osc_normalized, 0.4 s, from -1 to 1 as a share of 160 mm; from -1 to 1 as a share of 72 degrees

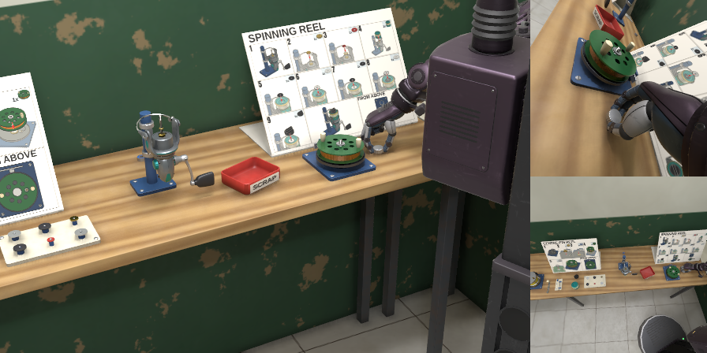R 478 -338 773, 0 0 -100, 82 58 0, 17, tips 13 24 104, 21 54 106, 6 53 105, -9 36 47, -18 35 43. Base. Camera -490 1082 1620, 60 -64 -48, -73 -68 -2

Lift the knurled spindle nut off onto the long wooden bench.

[0.000, 0.000, 0.000, 0.000, 0.000, 0.000, 0.23, -0.004, -0.094, 0.014, 0.008, 0.088, 0.008, 0.000, 0.067, 0.008, -0.002, 0.001, 0.007, -0.002, 0.000, 0.007, 0.000, 0.000, 0.000]
